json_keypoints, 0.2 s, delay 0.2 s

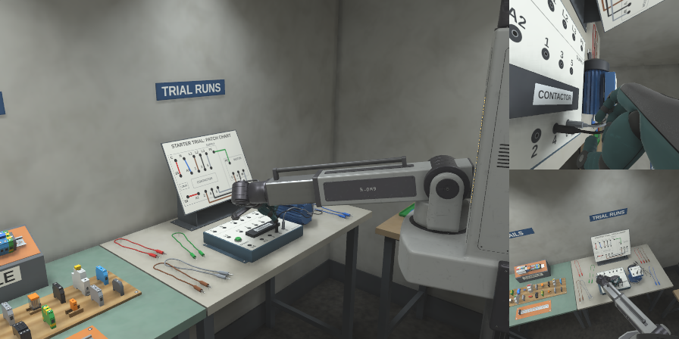R 594 -116 102, -60 -38 -71, 43 -90 12, 9, tips 17 28 104, 18 67 105, 6 36 87, -9 31 79, -18 33 70. Base. Camera 69 1204 667, 41 -88 -26, -91 -42 -1
{"arm": {"points": [665.4, -70.4, 187.4, 587.6, -102.7, 100.7, 600.1, -128.7, 104.0], "thumb": [17.2, 27.9, 103.9], "index": [17.8, 67.2, 105.1], "middle": [6.2, 36.4, 87.3], "ring": [-8.8, 31.0, 78.6], "little": [-18.3, 32.6, 70.3]}, "base": [0.0, 0.0, 0.000]}

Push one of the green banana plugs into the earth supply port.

{"arm": {"points": [700.9, -35.7, 215.6, 632.6, -75.7, 124.8, 645.4, -92.7, 125.1], "thumb": [17.7, 33.2, 103.4], "index": [17.8, 62.3, 104.1], "middle": [6.2, 36.4, 86.3], "ring": [-9.1, 31.1, 77.3], "little": [-18.0, 32.9, 70.9]}, "base": [0.0, 0.1, 0.000]}
